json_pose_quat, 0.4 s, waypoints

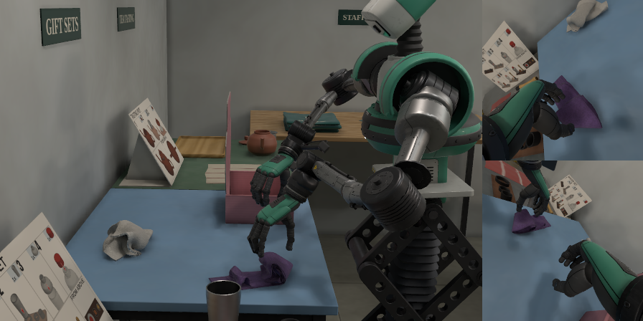R 342 -107 117, 10 12 -99, 70 70 16, 37, tips 15 21 124, 21 73 125, 4 73 125, -12 74 122, -28 75 109. L 344 136 79, -10 -1 -100, -98 -17 10, 57, tips 15 -11 124, 21 -83 125, 4 -83 125, -13 -84 122, -27 -85 110. Base. Camera 408 1597 644, 1 -97 -23, -100 -2 2
{"right": {"position": [0.342, -0.107, 0.117], "rotation": [0.025, 0.383, 0.920, 0.076], "gripper": 0.037, "thumb": [0.015, 0.021, 0.124], "index": [0.021, 0.073, 0.125], "middle": [0.004, 0.073, 0.125], "ring": [-0.012, 0.074, 0.122], "little": [-0.028, 0.075, 0.109]}, "left": {"position": [0.344, 0.136, 0.079], "rotation": [0.033, 0.764, -0.644, -0.035], "gripper": 0.057, "thumb": [0.015, -0.011, 0.124], "index": [0.021, -0.083, 0.125], "middle": [0.004, -0.083, 0.125], "ring": [-0.013, -0.084, 0.122], "little": [-0.027, -0.085, 0.110]}, "base": [0.000, 0.000, 0.000]}

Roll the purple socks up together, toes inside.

{"right": {"position": [0.341, -0.107, 0.117], "thumb": [0.015, 0.020, 0.125], "little": [-0.028, 0.076, 0.109]}, "left": {"position": [0.293, 0.124, 0.068], "rotation": [-0.064, 0.751, -0.655, 0.051], "gripper": 0.058, "thumb": [0.015, -0.010, 0.124], "little": [-0.027, -0.086, 0.110]}}
